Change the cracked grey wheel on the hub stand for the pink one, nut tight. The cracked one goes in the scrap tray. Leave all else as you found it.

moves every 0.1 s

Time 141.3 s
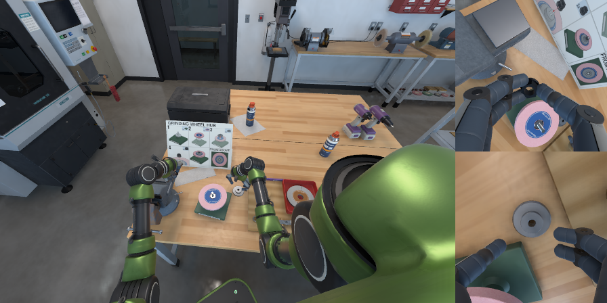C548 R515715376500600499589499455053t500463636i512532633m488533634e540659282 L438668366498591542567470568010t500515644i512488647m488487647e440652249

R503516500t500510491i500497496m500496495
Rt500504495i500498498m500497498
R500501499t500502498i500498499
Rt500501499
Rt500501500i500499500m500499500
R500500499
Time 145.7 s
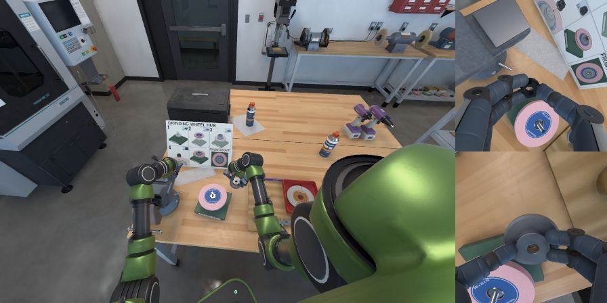C548 R511700373501600500589499454030t500477628i512524630m488523630e540659281 L438668365498591542567470568010t500515644i512488647m488487647e440652249

R460465477
R451481472500500498500
R448492470
R449500471
R453503472
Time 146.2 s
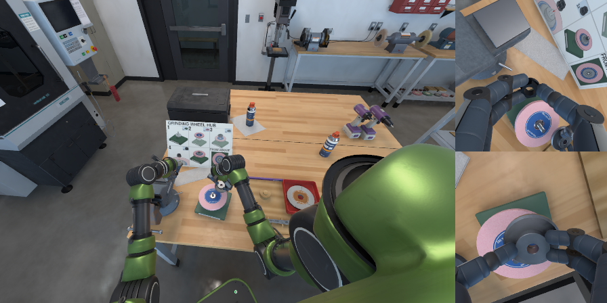C548 R490694362503600500589497454030t500477628i512523630m488523630e537659277 L438668366498591542567470568010t500515644i512488647m488487647e440652249

R462504478500500500500
R472504484
R484502490499500500500
hold
hold
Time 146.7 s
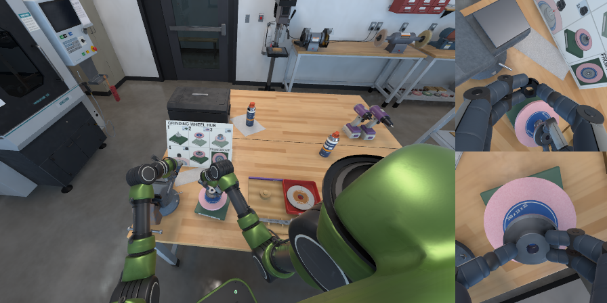C548 R481696357504600499589496454030t500477628i512523630m488523630e536660275 L438668366498591542567470568010t500515644i512488647m488487647e440652249

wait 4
R501499499
hold
hold
hold
R500502499500500501500
R499506499500500502500
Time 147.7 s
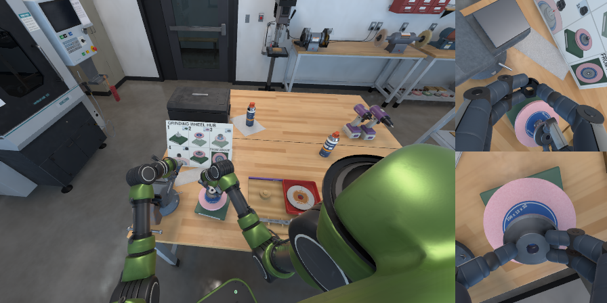C548 R481696357503600499589497454030t500477628i512523630m488523630e536660275 L438668366498591542567470568010t500515644i512488647m488487647e440652249

R499510498
R499512498
R500515499
R500517499
R500516499
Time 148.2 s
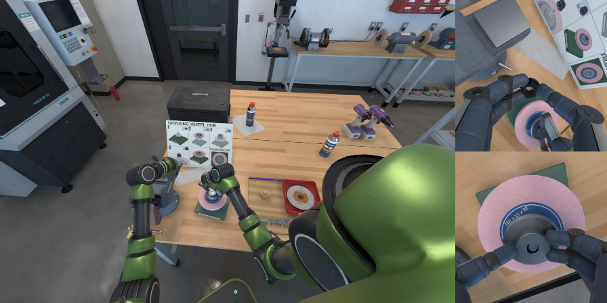C548 R481703357502600499589498454030t500477628i512523630m488523630e537660274 L438668366498591542567470568010t500515644i512488647m488487647e440652249

R500512498
R500506498
hold
Rt500509497i500490496
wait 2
R500500499t500505499i500495498m500495498
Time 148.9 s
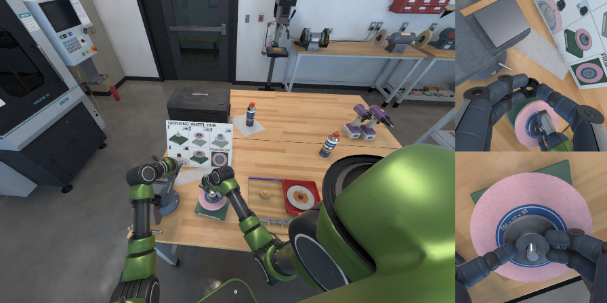C548 R480706357501600499589498454030t500476628i512523630m488523630e537660274 L438668366498591542567470568010t500515644i512488647m488487647e440652249

Rt500500499i500500501m500500501
Rt500499500i500502500m500502500
Rt500497500i500503500m500503500
Ri500503499m500503499
Rt500498500
Rt500498500
Rt500498500 Lt500492498i500508497m500510496
R500494499t500498500
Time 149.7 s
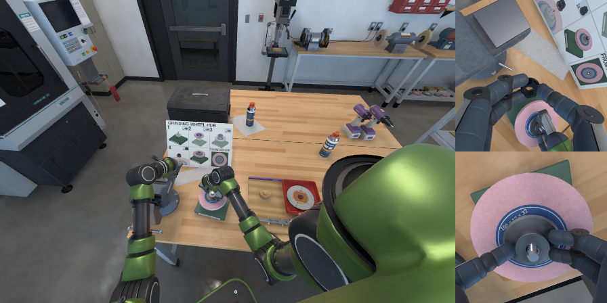C548 R480706357502600499589498454037t500473628i512527630m488527630e537660274 L438668366498591542567470568010t500515645i512488647m488487647e440652249

R500483499
R507473497500502500500t500498502
R518469493500508500500t500502501i500498500m500498500
R532474488500514500500t500502502i500497501m500497501 L506500497498499500500
R543484484500519500500t500501500i500499500m500499500 L517502496495497499500
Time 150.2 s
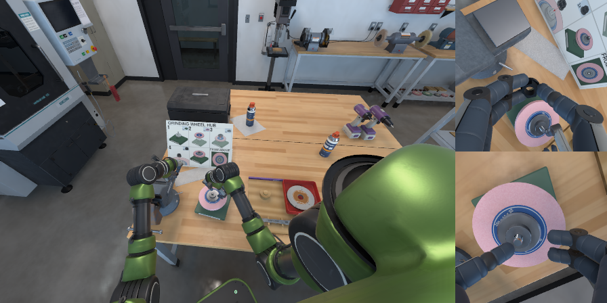C548 R488696354501600499584498445035t500473629i512525630m488525630e539660271 L439669365498591541566471569010t500515645i512488647m488487647e440652249

R550494482500522499500t500505498i500496499m500496499 L533505494490494499500
R553499482500523499500t500502500i500498500m500498500 L547508492485491498500
R554501482500523499500t500504498i500497499m500497499 L556510490481489498500
R553501482500523499500t500499501i500501501m500501501 L560511490480488497500
R553501482500523499500t500500501i500500501m500501501 L561513490480488497500
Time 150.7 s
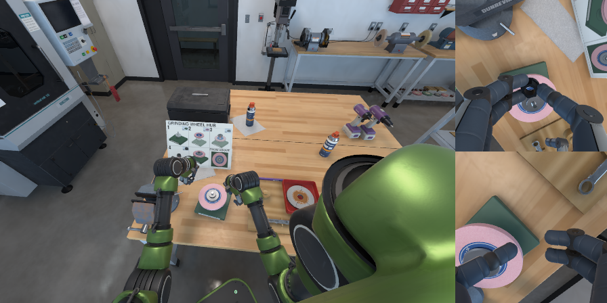C548 R510696347501600498560498420030t500476628i512523630m488523630e545660256 L459673362497598517555487583010t500515645i512488647m488487647e447649255

R552501482500524499500m500501501 L560516489480488497500
R552501481500524499500t500500501 L553521490482490498500
R553503481500523499500 L541526491486492498500
R554508481500523499500 L528531494490494498500
R555514481500523499500 L517535495494496499500
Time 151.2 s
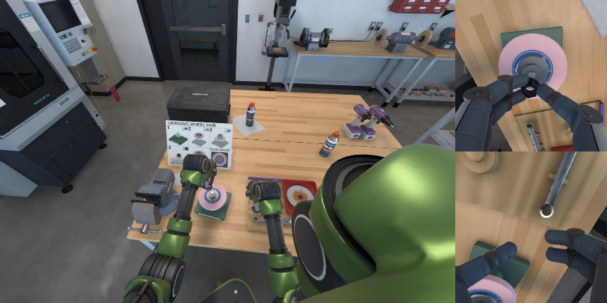C548 R533698340500600498529498404031t500476630i512523631m488524631e544658241 L479684358499600494543506590010t500515645i512488647m488487647e455644262

R554522481501522499500 L509535497497498499500
R554529481501521498500 L503532498
R551535482500519498500 L501524498
R538529486500513499500
R521517491500507499500
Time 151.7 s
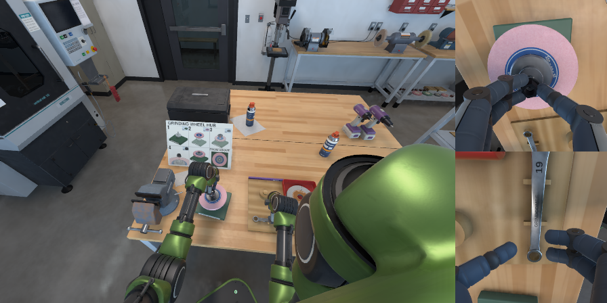C548 R554710333500600498501498400031t500476630i512523631m488524631e536655233 L481695358500600492542507590010t500515645i512488647m488487647e456644262

R507506496 L499500499
hold
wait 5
R499499498
hold
hold
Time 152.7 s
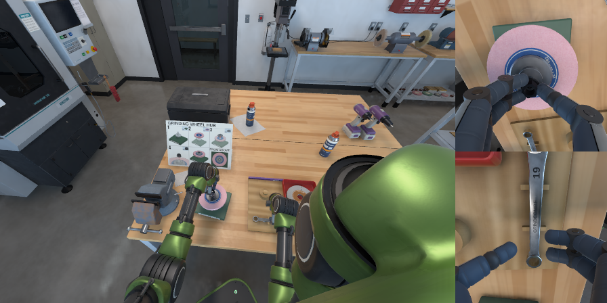C548 R555711333501600498500498400031t500476630i512523631m488524631e535655232 L480695358500600492542507590010t500515645i512488647m488487647e456645261

R508506496499503500500 L499502498501500499500
R516513493497506500500 L499505497502500499500
R521518491496507500500 L499507497502500499500
R520517491496507500500 L500507498502503499500
R513511493 L500505498501519499500
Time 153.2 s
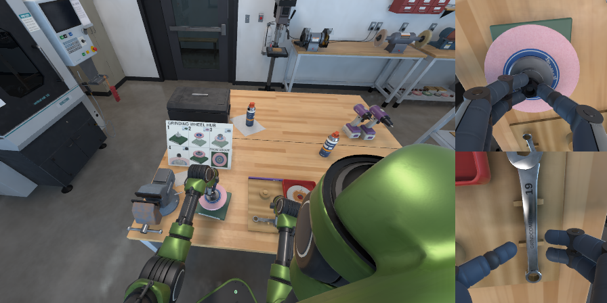C548 R561716330501600494493494400031t500476630i512523631m488524631e533655234 L480697358501600494543505590010t500515645i512488647m488487647e456646260

L500503498500538500500
L500500499500551500500
R500500498 L501500499500556500500t500491496i500507497m500508496
L501500499500557499500
L500500498500558499500
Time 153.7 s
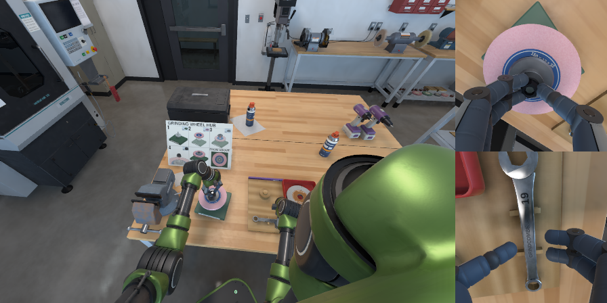C548 R563718330501600493491493401031t500476630i512523631m488524631e532655235 L481698358496600495590505543010t500514645i512488646m488487647e454641267

R500499499 L500499498500558499500
L500499498500558499500
L500499498499558500500
L500499498499558500500
L500499498499558500500
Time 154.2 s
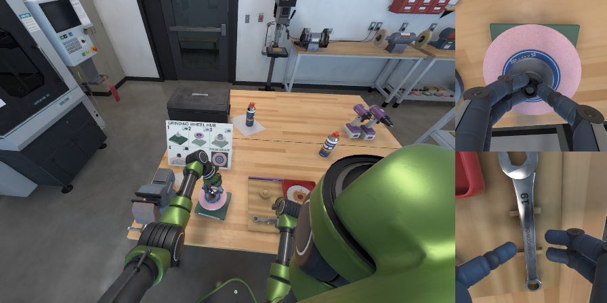C548 R563717330501600493491493401031t500476630i512523631m488524631e532655235 L481699357494600499591505459010t500515645i512488646m488488646e456628280

L500499497500555500500
L500499497500539500500
hold
L500499498499507500500
hold
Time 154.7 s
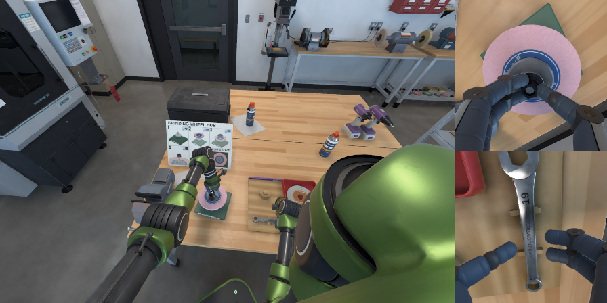C548 R563717329501600493491493401031t500476630i512523631m488524631e532655235 L481699357495600502559504419010t500515644i512488646m488487646e459617288

hold
hold
R500506499 L499499498502497499500t500493498i500505498m500506498
R501513499501501500500 L499499498503491498500t500498499i500502499m500502499
R501517499 L499499499503472498500t500501500i500499500m500499500
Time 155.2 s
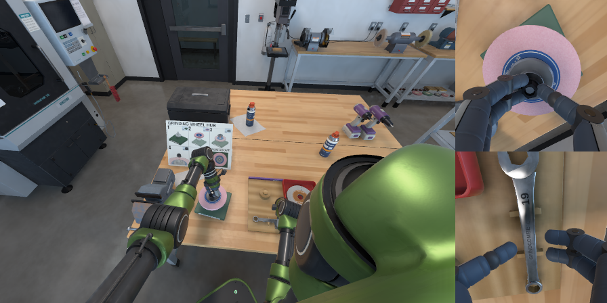C548 R563719329501600493491493401031t500476630i512523631m488524631e532655235 L481699357496600503561504421010t500515645i512488646m488487646e459620286

R500516499 L499499499501452499500t500502500i500498500m500498500
R500514499501500500500 L499499499500437500500t500503500i500496500m500496500
R500513499 L499499499500432500500t500503500i500496500
R500512499502500500500 L500499499501431499500
R500510499 L500499499501431499500
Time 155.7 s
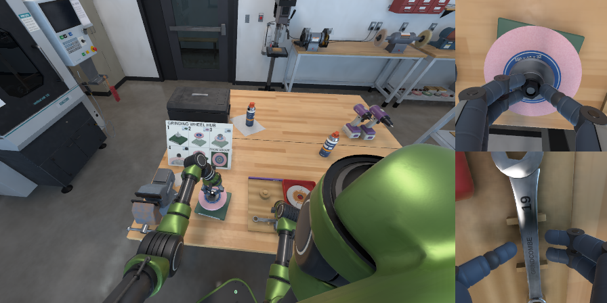C548 R563726330501600494491494401031t500476630i512523631m488524631e532656235 L481698357495600500600505495019t500519645i512484646m488483646e454636272

R500506498 L500499498501431499500i500497500m500498500
R500503498t500504500i500495500m500496500 L500499499501431500500t500497500i500503500m500504500
Rt500505500m500495500 L500499499501431500500i500504500
Rt500505500i500495500m500495500 L500499500501435499500t500496500
Rt500505500i500495500m500495500 L500499499501457499500t500501500i500499500m500499500
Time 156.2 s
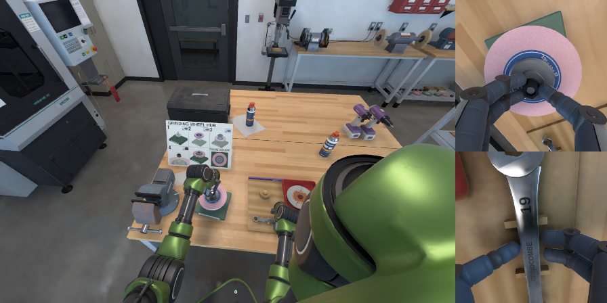C548 R563728330500600495491495401023t500480630i512519631m488520631e532656235 L480698357497600496556505583015t500518645i512486646m488485647e456645260

Rt500505500i500495500m500495500 L501499499501485499500t500498499i500501499m500502499
Rt500501500i500499500m500499500 L501499499500520500500t500495498i500503498m500506497
Rt500502498i500499498m500499499 L500500498500546501500i500504499m500506498
Rt500504497i500497498m500498498 L500499498500562500500t500497499i500503499m500503499
Rt500505497i500496498m500497498 L500499498500568499500t500497499m500503499
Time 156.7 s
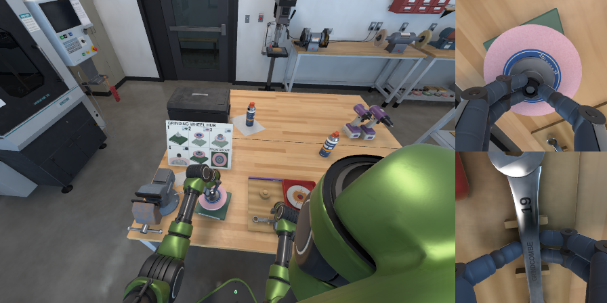C548 R563728330501600495491495401017t500483629i512517630m488517630e532656235 L481699357496600497575506566012t500516644i512487645m488486646e455644262

Rt500505497i500495498m500496498 L500499498500570499500t500495498i500502499m500504499
Rt500505498 L500499498500570499500t500494498i500503499
L500499498500570499500m500505498
L500499498499570499500t500494498i500504499
L499499497499570499500
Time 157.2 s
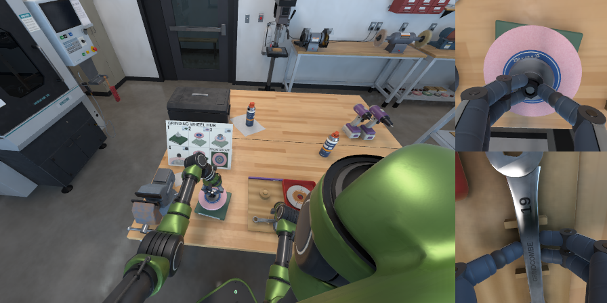C548 R563728330501600495491495401016t500483629i512516630m488516630e532656235 L481699357495600502595506469012t500516644i512488645m488486646e455633276

L499499497499566499500t500495498i500503499m500504499
L499498497499544499500t500498500i500501500m500501500
L500498498499515500500t500501500i500499500m500499500
L500499498499480500500t500502500i500497500m500498500
L500499499499454501500m500498500
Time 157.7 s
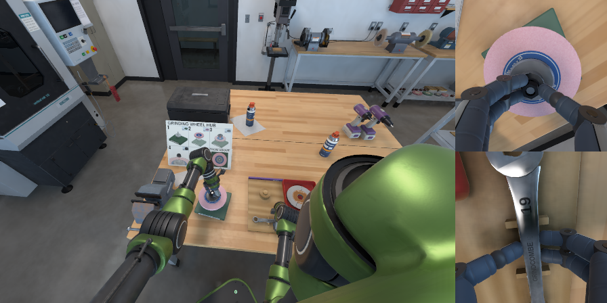C548 R563728329501600495491495401016t500483629i512516630m488516630e531656235 L481699357497600504568505427014t500517644i512487645m488485646e457623284

L499499498500438500500t500501500
L500499498500432500500
L500499498501431499500
L500499499500431499500
L500499499501431499500
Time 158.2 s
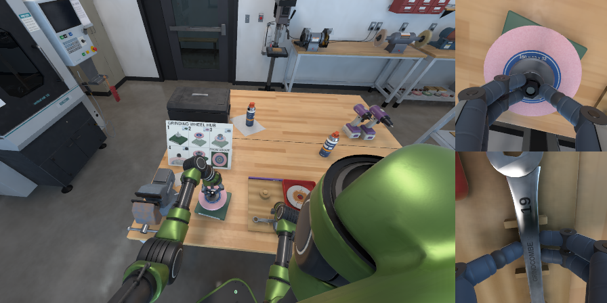C548 R563728330501600495491495401016t500483629i512516630m488516630e532656235 L481699357495600499599505516017t500519644i512485645m488484646e454639269

L500499499501431500500t500498501i500502501m500503500
L500499499501431500500m500504500
L500499499501435499500t500497501i500503501
L500499499501457499500t500499500i500499500m500500499
L500499499501485499500t500496498i500502499m500502499
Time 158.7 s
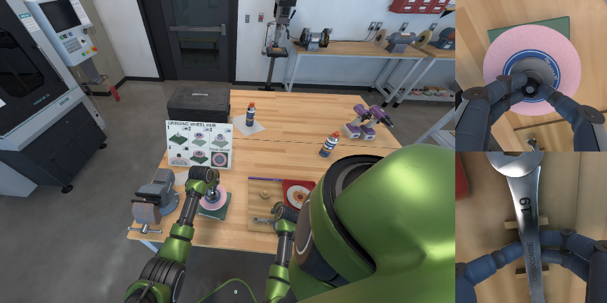C548 R563728330500600495491495401016t500483629i512516630m488516630e531656235 L480698357498600496544505590014t500517646i512487647m488485647e456646259

L500499499500520500500t500493497i500504498m500506498
L500500498500546501500t500493497i500505498m500507498
L500499498500562500500i500505498
L501499497500568499500t500495499i500504499m500505499
L501499497500570499500t500494498i500504499m500505498
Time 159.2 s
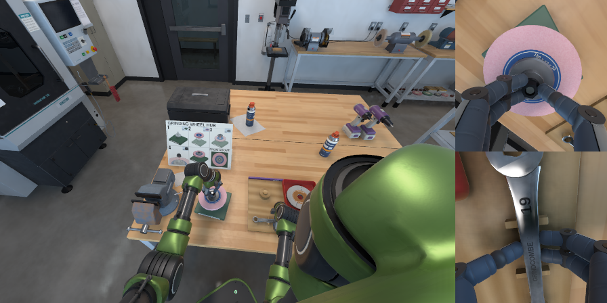C548 R563728330501600495491495401016t500483629i512516630m488516630e532656235 L481699357495600497587506549012t500516645i512487646m488486646e454643264

L500499497500570499500t500493498m500506498
L500499497500570499500t500494497m500505498
L499499497500569499500
L499499497499569499500t500492497i500505498m500506498
L499499497499565499500t500495499i500503499m500504499
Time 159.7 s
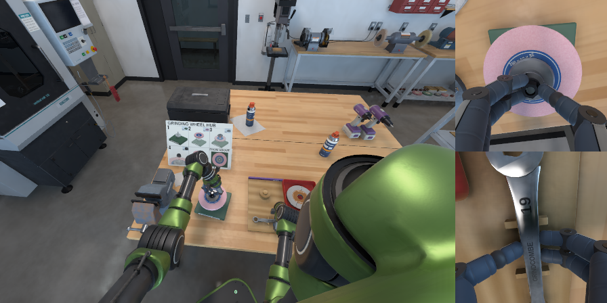C548 R563728329501600495491495401016t500483629i512516630m488516630e531656235 L481699357495600503586505449012t500516644i512488646m488487646e456629279

L499498497499544499500t500498500i500501500m500501500
L500498498499515499500t500501500i500499500m500499500
L500499499500480500500t500502500i500497500m500498500
L500499499501453501500t500503500i500497500m500497500
L500499499501438500500
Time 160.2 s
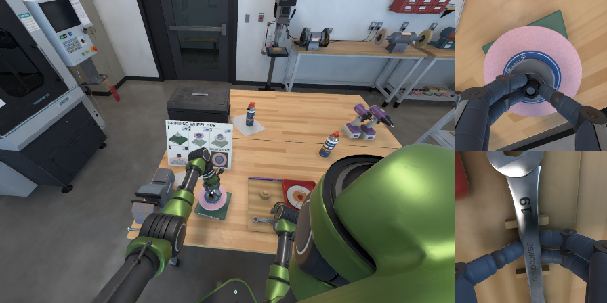C548 R563728329501600495491495401016t500483629i512516630m488516630e531655234 L481699357496600503579505439016t500519645i512486646m488485646e456626281

L500499498500432499500
L500499499500431499500
L500499499500431499500i500497500m500498500
L500499499501431500500m500498500
L500499499501431500500t500497500i500504500m500504500
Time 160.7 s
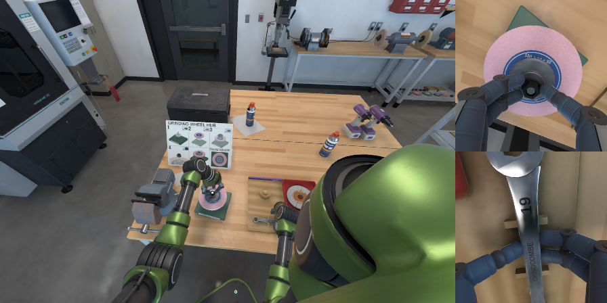C548 R563728329501600495491495401016t500483629i512516630m488516630e532656235 L480699357495600498593505536020t500520645i512483646m488482646e454641266

L500499499501431500500t500496500i500504500m500504500
L500499499501435499500
L501499499502457499500t500501500i500499500m500499500
L500499499501485500500t500497499i500502499m500502499
L500499499500520500500t500494497i500504498m500504498
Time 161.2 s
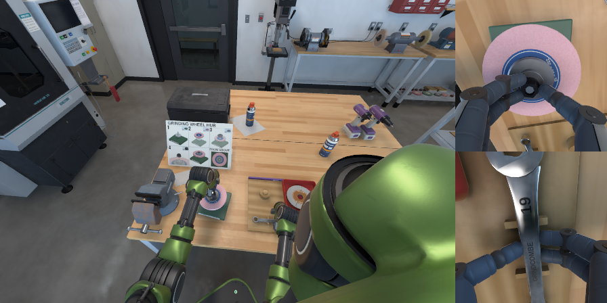C548 R563728330500600495491495401016t500483629i512516630m488516630e531656235 L480699358498600496542504591016t500518645i512485646m488485646e456646259

L500499498500546500500t500492497i500506498m500506498
L500499498500562500500t500494498i500505499m500504499
L500499498500568499500m500504499
L501499498500570499500t500494498i500506498
L500499497500570499500
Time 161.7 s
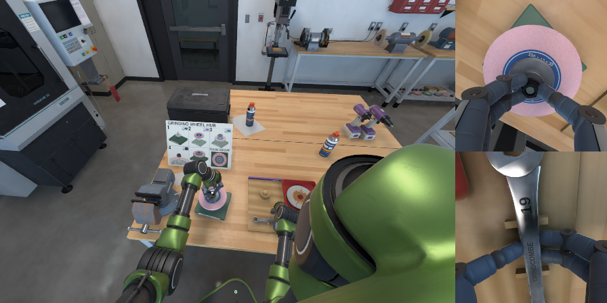C548 R563728330501600495491495401016t500483629i512516630m488516630e532656235 L481699357494600498595506530012t500516644i512487646m488487646e454641267

L500499497500570499500t500493498i500506498m500504499
L500499497499570499500
L499499497499570499500
L499498497499566499500
L499498497499547499500
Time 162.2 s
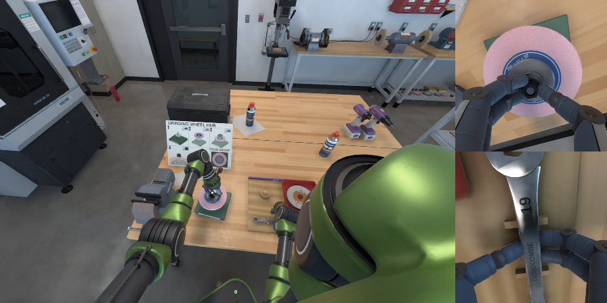C548 R563728330501600495491495401016t500483629i512516630m488516630e531656235 L481699357496600504575505434011t500516644i512488646m488488646e457626282

hold
L499498497499508500500
Lm500505498
hold
hold
hold
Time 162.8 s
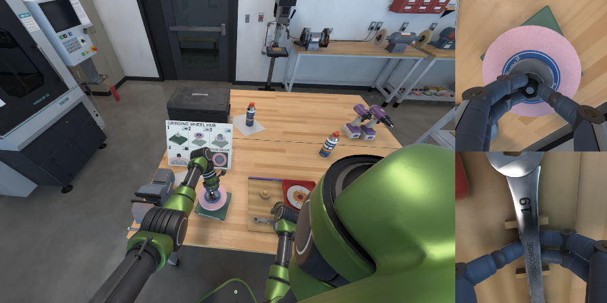C548 R563728329501600495491495401016t500483629i512516630m488516630e531655235 L481699356498600503559504419011t500515644i512488646m488487646e458621285

R499498499 L499499498500497500500t500497499i500503499m500503499
L499499498500491500500t500501500i500501500m500501500
R499497499 L500499499500472500500t500502500i500498500m500498500
R500496499 L500499499500452501500t500503500i500497500m500497500
R500494499 L500499499500438500500i500497500m500496500
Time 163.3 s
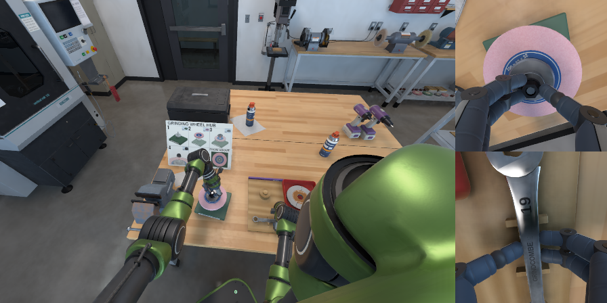C548 R563728330500600495491495401016t500483629i512516630m488516630e531655235 L481699357495600502584505447016t500519645i512486646m488485646e456626282

R500493498 L500499499501432500500
R500491498499500500500 L500499499501431499500
R500488499 L500499499501431499500i500497500m500498500
R500484499 L500499499500431499500m500498500
R500483499499500500500 L500499498500431500500t500498501i500504500m500503500
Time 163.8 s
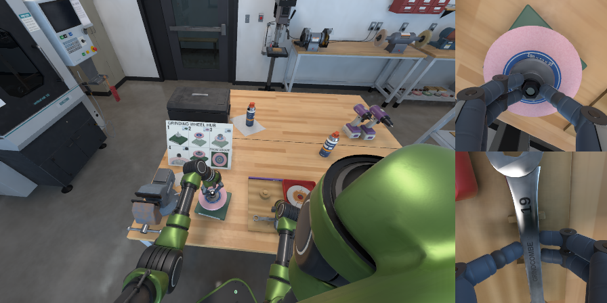C548 R563723330501600494491494401016t500483629i512516630m488516630e532656235 L480699357495600497589505545020t500519645i512482646m488482646e454641266

R499484499 L500499499501430500500t500497501i500504500
R499487499499500500500 L500499499502435500500
L500499500502457499500t500501500i500503500m500504500
L500499499501485499500t500498499i500501500m500502500
R500498499 L501499498500520500500t500495498i500503499m500504499
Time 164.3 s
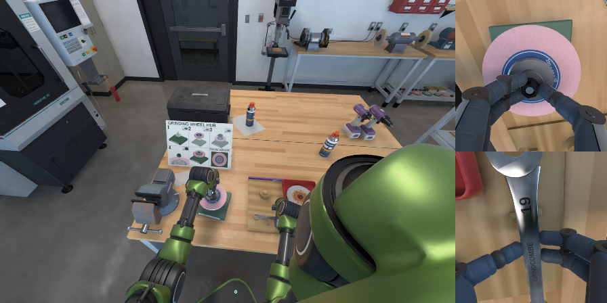C548 R563719330500600493491493401016t500483629i512516630m488516630e532656235 L480699358498600496541504591015t500518645i512487647m488485647e456646259

L501500498500546500500t500493497i500504498m500504498
L501500498500562500500t500495498
L500499498500568500500i500504498
L500499498500570499500t500495499i500504499m500503499
L500499498500570499500t500494498i500505498m500504498
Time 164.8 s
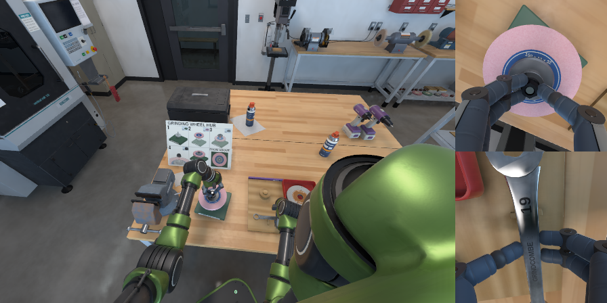C548 R563719330500600493491493401016t500483629i512516630m488516630e532656235 L481699357494600499598506520011t500515644i512487646m488486646e454641267

L499499498499570499500i500506498
L499499498499570499500m500505498
L499499498499570499500i500505498
L499499497499565499500t500495499i500504499m500503499
L499498497499544500500t500498500i500501500m500501500
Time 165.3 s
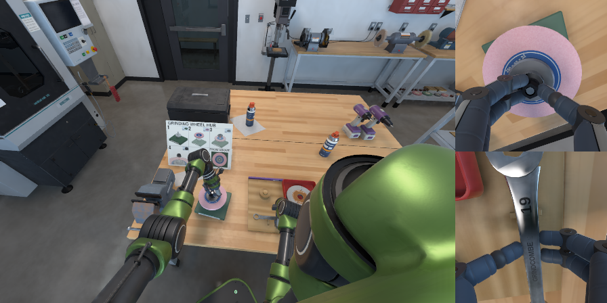C548 R563719330500600493491493401016t500483629i512516630m488516630e532656235 L481699357497600504575505434011t500515644i512488646m488487646e457625283

L499498498499515500500t500501500i500499500m500499500
L499499499500480501500t500502500i500497500m500498500
L500499499500454501500t500503500i500497500m500497500
L500499498500438500500i500497500
L500499498500432499500
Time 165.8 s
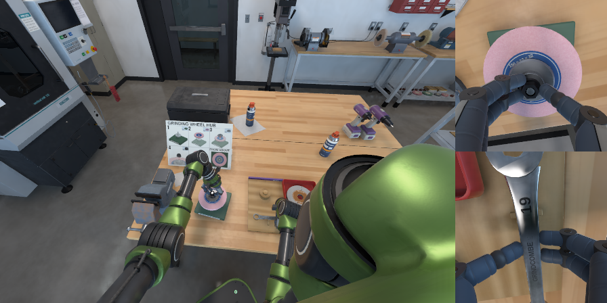C548 R563719329500600493491493401016t500483629i512516630m488516630e532656235 L481699357495600502593505465018t500519645i512485646m488483646e456630279

L500499498500431499500t500500499
L500499499500431499500
L500499499500431500500t500500501i500497500m500499500
L500499499501431500500t500499502i500503501m500503501
L500499499501431500500t500498501
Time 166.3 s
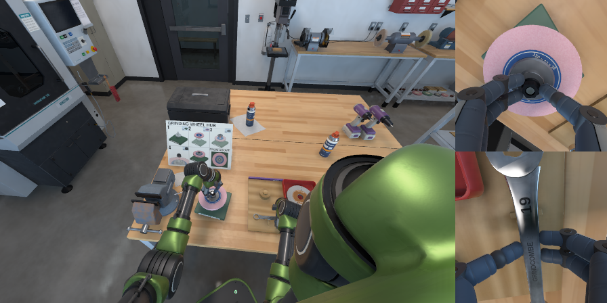C548 R563719330500600493491493401016t500483629i512516630m488516630e532656235 L481699357496600496578506563018t500519646i512484647m488483647e455643264

L499499499501435500500t500496500m500504500
L500499499501457499500t500498499i500501499m500501499
L500499499501485500500t500496499i500502499m500503499
L500500499501520500500t500493498i500504498m500506498
L500500498500546500500t500493497
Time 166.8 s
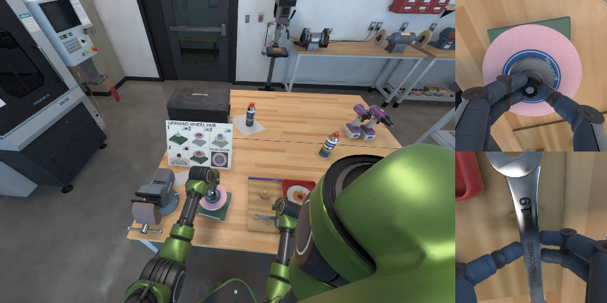C548 R563719330500600493491493401016t500483629i512516630m488516630e532656235 L480699357498600496548505588013t500516645i512487646m488485646e456646260

L501499498500562500500t500496498m500504498
L501499498500568499500t500494498i500504499m500506498
L500499497500570499500t500493498i500505499
L500499497500570499500i500505498m500507498
L500499497500570499500t500492497i500505498
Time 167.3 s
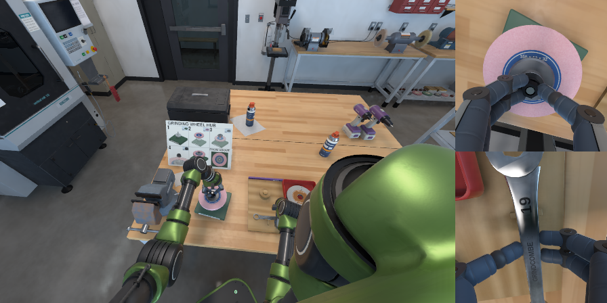C548 R563719330500600493491493401016t500483629i512516630m488516630e532656235 L481699357494600501600506499011t500516645i512488646m488486646e454639270

L500499497499570499500
L499499497499569499500
L499499497499565499500t500494498i500504498m500505498
L499499497499543499500t500498500i500501500m500502500
L499499498499515500500t500501500i500499500m500499500
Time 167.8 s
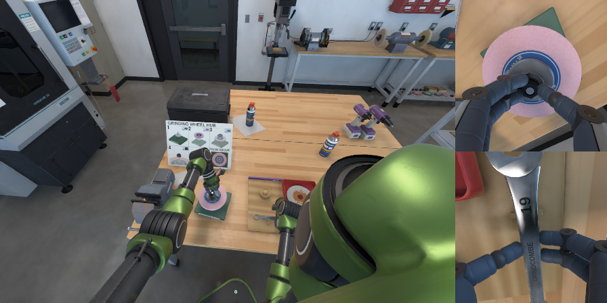C548 R563719330500600493491493401016t500483629i512516630m488516630e532656235 L481699357498600503563504423012t500516645i512488646m488486647e457622285

L499499499500480501500t500502500i500498500m500498500
L500499499500454501500t500503500i500496500m500497500
L500499499501438500500t500503500m500497500
L500499499501432499500
L500499499501431499500
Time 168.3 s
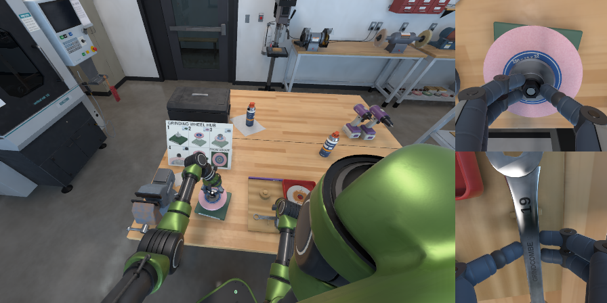C548 R563719330500600493491493401016t500483629i512516630m488516630e532656235 L481699357495600501597505475019t500520645i512484646m488482647e455633275

L500499499500431499500
L500499499500431500500i500497500m500499500
L500499499501431500500t500497500i500503500m500504500
L500499499501431500500t500496500i500504500m500505500
L500499499501435499500
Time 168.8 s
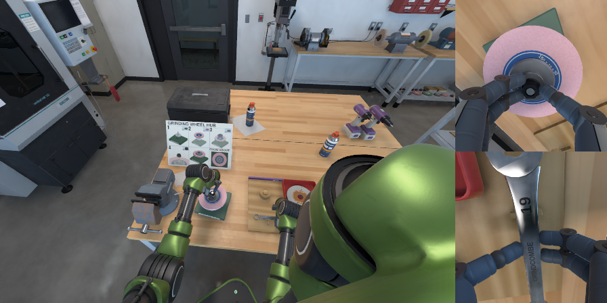C548 R563719330500600493491493401016t500483629i512516630m488516630e532656235 L480699357496600496571506571017t500518645i512485646m488484647e455644262

L501499499502457499500t500501500i500501500m500502500
L500499499501485500500t500497499i500501500m500502499
L500499498500520500500t500494498i500503499m500505498
L500499498500546500500t500492497i500505498m500507497
L501500498500562500500
